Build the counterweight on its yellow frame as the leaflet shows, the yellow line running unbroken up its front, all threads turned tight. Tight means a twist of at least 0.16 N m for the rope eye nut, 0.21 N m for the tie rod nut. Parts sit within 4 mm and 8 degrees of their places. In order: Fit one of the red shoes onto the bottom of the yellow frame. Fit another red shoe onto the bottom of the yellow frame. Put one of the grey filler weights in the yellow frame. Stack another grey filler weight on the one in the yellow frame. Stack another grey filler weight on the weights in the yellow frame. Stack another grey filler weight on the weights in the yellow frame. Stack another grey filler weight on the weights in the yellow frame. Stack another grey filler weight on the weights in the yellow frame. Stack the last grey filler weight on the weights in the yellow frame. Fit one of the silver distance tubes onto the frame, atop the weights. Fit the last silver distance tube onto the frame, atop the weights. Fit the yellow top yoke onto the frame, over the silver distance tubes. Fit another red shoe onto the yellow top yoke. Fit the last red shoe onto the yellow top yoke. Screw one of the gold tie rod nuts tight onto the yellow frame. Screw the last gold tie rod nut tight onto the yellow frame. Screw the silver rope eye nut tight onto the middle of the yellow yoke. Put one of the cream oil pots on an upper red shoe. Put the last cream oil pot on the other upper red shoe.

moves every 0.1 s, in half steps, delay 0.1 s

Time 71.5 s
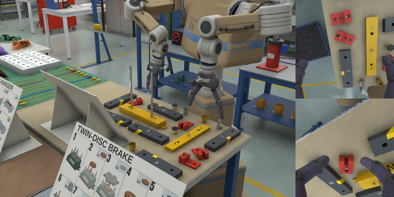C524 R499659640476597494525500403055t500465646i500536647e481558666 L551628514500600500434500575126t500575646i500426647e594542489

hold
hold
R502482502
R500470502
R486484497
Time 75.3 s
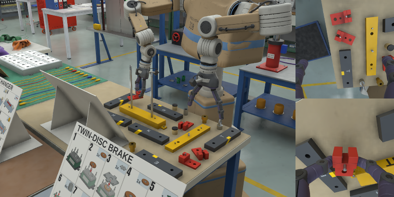C524 R485658634479597491544501410033t500475645i500525646e478557677 L551628514500600500434500575126t500575646i500426647e594542489

R500402492510434494500e499414516
R500410490508432493500e501422523
R499416487506430493500e506430522
R498424489506430493500
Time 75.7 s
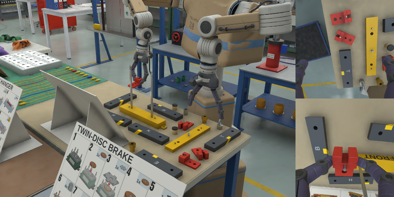C524 R485639631488599489581503441033t500475645i500525646e478540682 L551628514500600500434500575126t500575646i500426647e594542489

R498424489504430493500
R499426487501430494500
R499426487499430496500
R495426485497430495500
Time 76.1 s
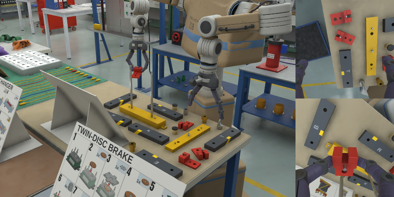C524 R484624628499599487599500489033t500475645i500525646e480530686 L551628514500600500434500575126t500575646i500426647e594542489

R491426484495430495500e517456508
R484426478493430494500e519458498
R475428472491430496500e519462486
R461438461490432498500
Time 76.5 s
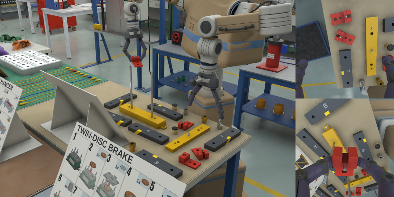C524 R481609623510598484592497539033t500475645i500525646e484521686 L551628514500600500434500575126t500575646i500426647e594542489

R451452453488438497500
R450474455490452498500
R459492464492466500500
R474506478
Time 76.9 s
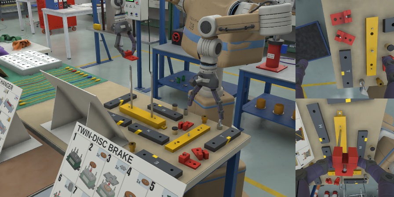C524 R471602613518597483572499570033t500475645i500525646e487519675 L551628514500600500434500575126t500575646i500426647e594542489

R491514494498496502500
R500512502500500502500
hold
R502498502
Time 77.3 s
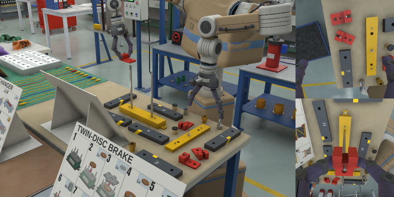C524 R470605612517597483570500571033t500475645i500525646e486521673 L551628514500600500434500575126t500575646i500426647e594542489

hold
R502498502
R502502502
R500508502
R499510504
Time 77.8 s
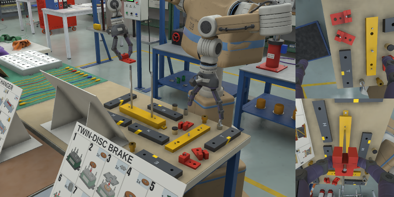C524 R470605612517597483570500571033t500475645i500525646e486522672 L551628514500600500434500575126t500575646i500426647e594542489

R501512504
R503512505
R503512503
R502510502
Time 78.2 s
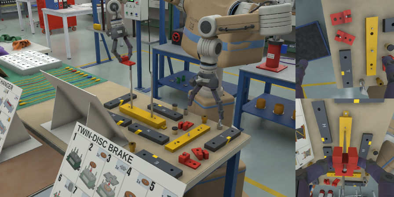C524 R469608612517597483570500571033t500475645i500525646e485523672 L551628514500600500434500575126t500575646i500426647e594542489

R502510502
hold
hold
hold
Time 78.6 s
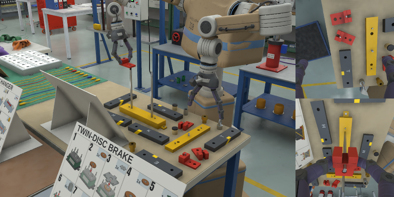C524 R469610612517597483570500571033t500475645i500525646e485524672 L551628514500600500434500575126t500575646i500426647e594542489

R501498504
hold
hold
R503498505
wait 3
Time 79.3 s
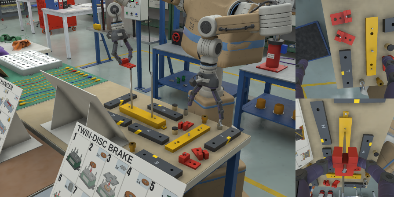C524 R469611612517597483570500571033t500475645i500525646e485525672 L551628514500600500434500575126t500575646i500426647e594542489

R501522504498500498500
R501548504497500497500
R501570504
R502580502498502500500
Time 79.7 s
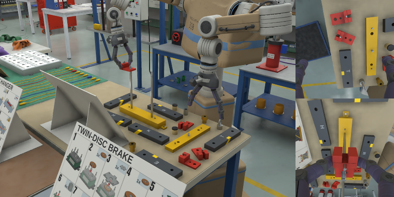C524 R469620612519596482570500571033t500475645i500525646e482531672 L551628514500600500434500575126t500575646i500426647e594542489

R502588502
R502588502
R502586502
R502586502
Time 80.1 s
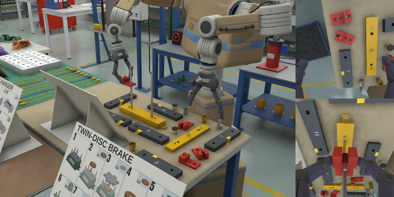C524 R469639612519596481571500571033t500475645i500525646e480543669 L551628514500600500434500575126t500575646i500426647e594542489

R501588504
R502584502
R503574503
R502560502e509560486
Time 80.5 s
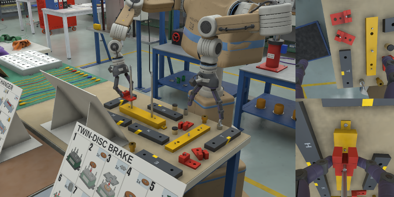C524 R469657612519596481571500571033t500475645i500525646e481557666 L551628514500600500434500575126t500575646i500426647e594542489

R502542502e508548490
R501526504e506532491
R502516502
R502512502
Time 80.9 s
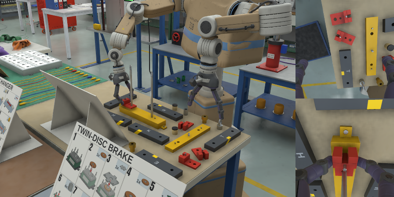C524 R469665612519596481571500571033t500475645i500525646e482564664 L551628514500600500434500575126t500575646i500426647e594542489

hold
hold
Rt500522491i500467486 L502476502t500495500i500506500
Rt500508498i500488497 L501460504t500488500i500512500e501478504
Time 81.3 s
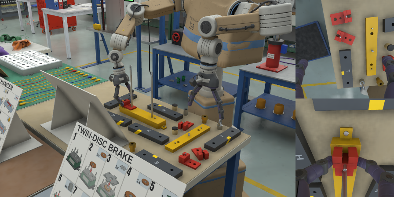C524 R469665612519596481571500571033t500475645i500525646e482564664 L551627514500600500434500575126t500573646i500428647e594541489

Rt500499500i500501500 L499462512t500488500i500512500e497470505
Rt500497500i500503500 L495478522t500490500i500511500e482474506
R503480505t500495500i500504500 L488502545502498498500t500493500i500511500e457484509
R503462505t500485500i500514500 L482526572505496495500t500495500i500511500e425492515
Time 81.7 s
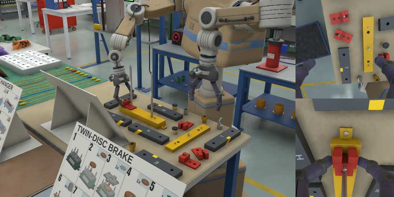C524 R469664612518596481571500570040t500471645i500528646e482563665 L550623518500600501433499575099t500559646i500443647e591536490

R502456511 L478542591508492493500t500495500i500511500e401502524
R503460525t500491500i500509500 L476552601510490492500t500494500i500511500e394522526
R507460553503500503500 L475558605512488490500t500493500i500511500
R513460581507500506500 L475560607515486489500t500492500i500511500
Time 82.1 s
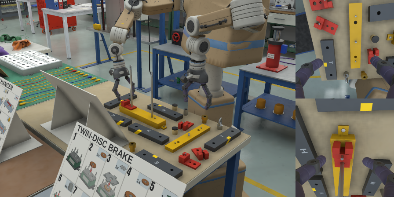C524 R470656617517597482571501570065t500459645i500540646e479556672 L545634538507600507429500570079t500551646i500456647e569540496

R515460601509500508500 L476562603515486489500t500492500i500505500
R517460612510500508500 L476566601514486491500t500492500i500505500
R516464614512500509500 L478568591512490492500t500492500
R516468614514498509500 L481568578509492496500t500492500
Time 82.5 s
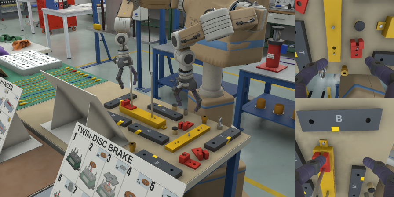C524 R472648639510599488571501570065t500459645i500540646e476547691 L540648559514598517423501563062t500541646i500463647e551552506

R518470614514498509500 L489562551504494499500t500495499i500513498
R518470614512500511500e514482585 L494552527i500501500
R518472614512500509500e519490590 L500530510t500499500i500498500
R515474612511500506500e527502594
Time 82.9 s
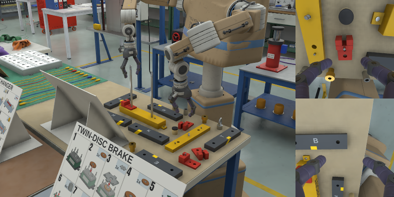C524 R475642663502600496571501571065t500459645i500540646e480542711 L538659567515597519421501561052t500536646i500467647e546561512

R514482597507500504500e529508582
R511488580505500503500 L500498498
R509500555
R505510532
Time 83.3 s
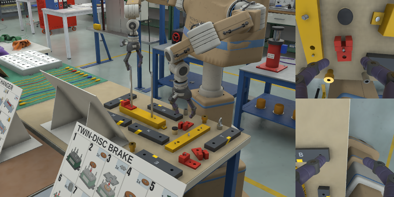C524 R477640680499600499571501571065t500459645i500540646e486543726 L538659567514597519421500561055t500536646i500465647e546562512

R503508513
hold
hold
hold
hold
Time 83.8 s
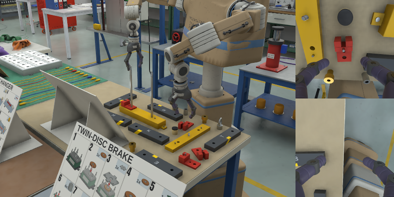C524 R478642682500600500571500571065t500459645i500540646e486544727 L538659567514597519421500561055t500536646i500465647e546562512

hold
R503496497 L503498497
R503496495
hold
hold
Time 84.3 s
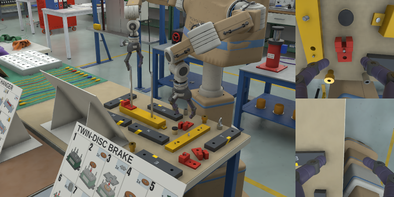C524 R478642682500600500571500571065t500459645i500540646e486544727 L538659566514597519421500561055t500536646i500465647e547562512

R504496499 L502502498
L504522499
L504542499
L504550499
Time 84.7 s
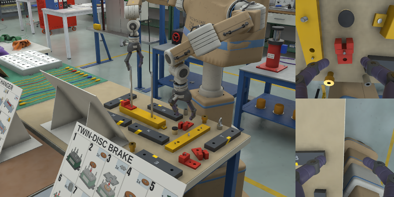C524 R478641682500600500571500571065t500459645i500540646e486544727 L538664566515597519421500561055t500536646i500465647e546565513

L502544500502500500500
L502534498
L502526498
L504514499
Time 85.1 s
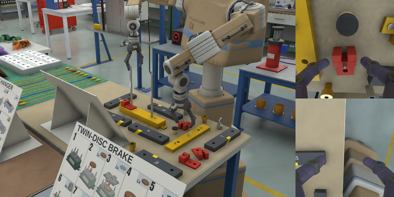C524 R478641681500600500571500571065t500459645i500540646e486544727 L538672566515597520421500561055t500536646i500465647e547571514

hold
L502498500
hold
Lt500495500i500505500
hold
Lt500495500i500505500
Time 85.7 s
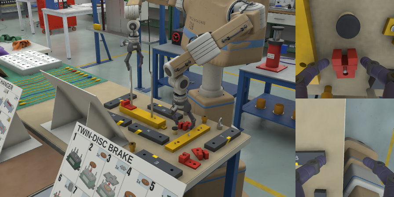C524 R478641682500600500571500571065t500459645i500540646e486544727 L538673566515597520421500561050t500534646i500467647e547571514

Lt500495500i500505500
Lt500495500i500505500
Lt500494500i500505500
Lt500494500i500505500
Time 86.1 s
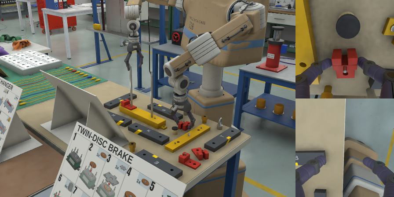C524 R478641682500600500571500571065t500459645i500540646e486544727 L538673566515597520421500561039t500528646i500472647e547571514

Lt500495498i500507498
Lt500484494i500525491
Lt500474489i500539482
Lt500471487i500543478
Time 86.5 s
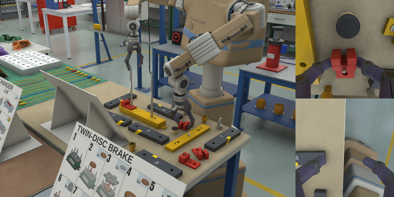C524 R478641682500600500571500571065t500459645i500540646e486544727 L538673566515597520421500561034t500525646i500474646e547571514

Lt500470487
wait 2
L502476498
L502450498498498500500e493462494
L500420498496486499500e497444487
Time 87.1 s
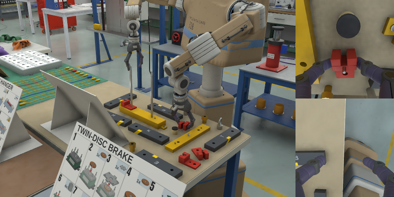C524 R478641681500600500571500571065t500459645i500540646e486544727 L538670566515597520421500561033t500524645i500475646e547568513

L496398499496470501500e507430477
L492386500496454501500
L485382501494440501500
L481386502494432501500
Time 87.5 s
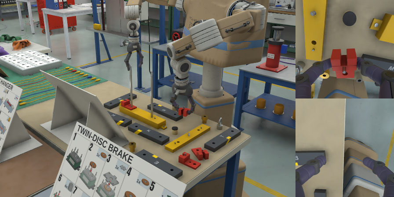C524 R478641682500600500571500571065t500459645i500540646e486544727 L536649566508598519408500540033t500524645i500475646e549553509

L479392504496430501500
L476396507500428502500
L472400508502428502500
L467402511502430500500e510430510
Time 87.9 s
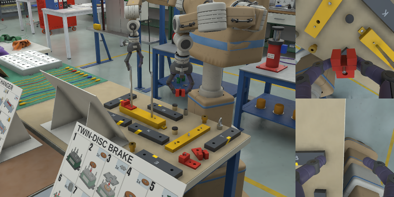C524 R478641681500600500571500571065t500459645i500540646e486544727 L531627567496598518401498489033t500524645i500475646e552538507

L461404512504432501500e509432516
L445408517506434501500e503440523
L437422519508442502500
L435448517506454501500
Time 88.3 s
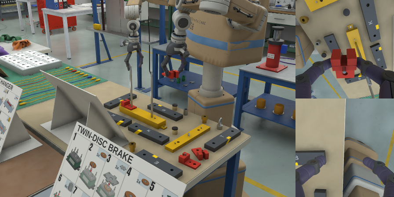C524 R478641682500600500571500571065t500459645i500540646e486544727 L520608570487598517417499444033t500524645i500475646e553526512

L442478512503470503500
L464504507502484502500
L485516503
hold
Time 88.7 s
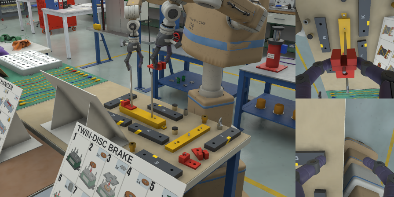C524 R478642682500600500571500571065t500459645i500540646e486544727 L510605572483597516430500429033t500524645i500475646e549526516

L504502499
hold
hold
L502504498502502500500
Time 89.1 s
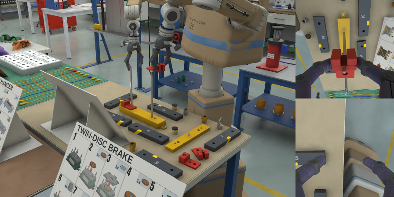C524 R478641682500600500571500571065t500459645i500540646e486544727 L510606572482597516430499429033t500524645i500475646e549526516

L502512498
L502516498
L502514498
L502514498
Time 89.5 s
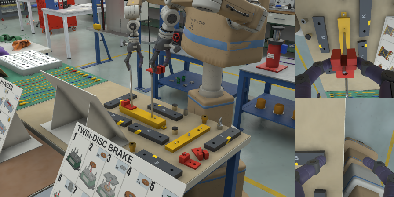C524 R478641682500600500571500571065t500459645i500540646e486544727 L509609572482597517429500429033t500524645i500475646e548529515

L504514499
L504508499
hold
hold
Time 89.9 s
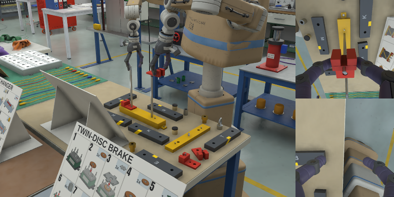C524 R478641682500600500571500571065t500459645i500540646e486544727 L509611572482597517429500429033t500524645i500475646e548530515

hold
L503522497502500500500
L503548497
L503570497502500502500
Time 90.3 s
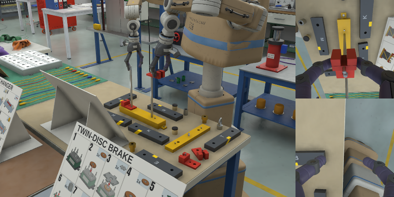C524 R478641682500600500571500571065t500459645i500540646e486544727 L509616572483597518429500429033t500524645i500475646e547534514

L502580498502500502500e486554497
L504588499e485562501
L504586499e487560503
L504588499
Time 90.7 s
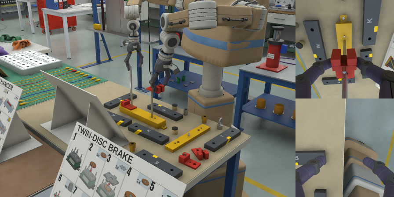C524 R478641681500600500571500571065t500459645i500540646e486544727 L509635572482597519429501430033t500524645i500475646e544546514

L502586498
L502590498
L502586498
L502574498
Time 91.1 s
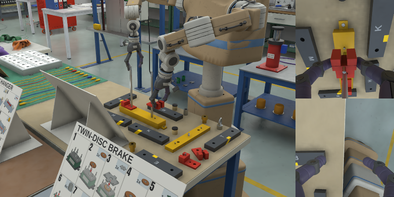C524 R478641682500600500571500571065t500459645i500540646e486544727 L509654572482597519429501430033t500524645i500475646e543560516

L502560498
L504542499
L502526500
L502516500
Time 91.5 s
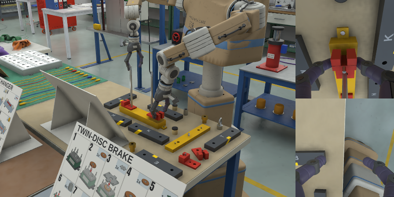C524 R478641682500600500571500571065t500459645i500540646e486544727 L509664572482597519429500430033t500524645i500475646e543568517

L502512498
hold
L502500498
L502500498
hold
Lt500478491i500534485
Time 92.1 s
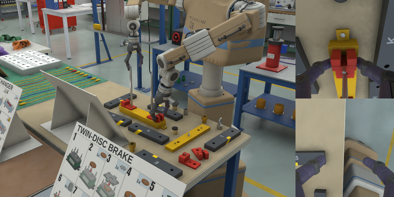C524 R478641682500600500571500571065t500459645i500540646e486544727 L509666572482596519429500429035t500525646i500474646e544569517

Lt500492498i500512497
Lt500501500i500499500
Lt500503500i500497500
Lt500505500i500496500
Lt500516500i500486500
Lt500514500
Lt500509500i500491500
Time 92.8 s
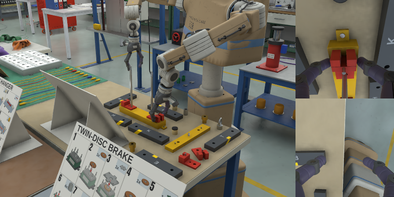C524 R478641682500600500571500571065t500459645i500540646e486544727 L509666572482597519429500429055t500536646i500465647e544569518

hold
hold
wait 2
L502494498
L502478498
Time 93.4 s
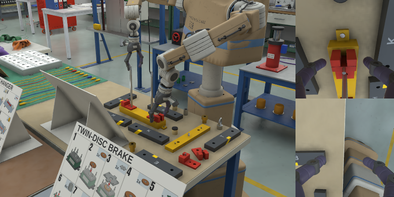C524 R478641682500600500571500571065t500459645i500540646e486544727 L509666572482597519429500429065t500541646i500459646e544569517

L504460499e495470493
L508456491500504500500e498464489
L517462479498512502500
L530464455491530502500
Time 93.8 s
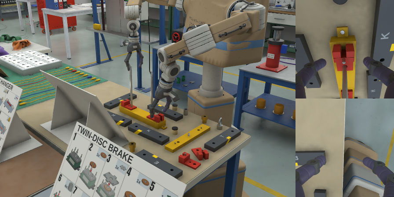C524 R478641682500600500571500571065t500459645i500540646e486544727 L510658570482596519427499432065t500541646i500459646e544562515

L545466434487552505500
L550470429484566507500
L550474431484570507500
L545476434483572504500
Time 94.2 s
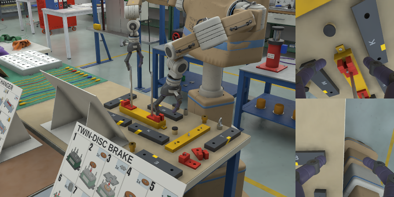C524 R478641681500600500571500571065t500459645i500540646e486544727 L520652556484597516405490470065t500541646i500459646e553554505

L542478437483574504500
L541480441485574503500e536470477
L539482443485574503500e543478472
L538482445485572503500e544494475
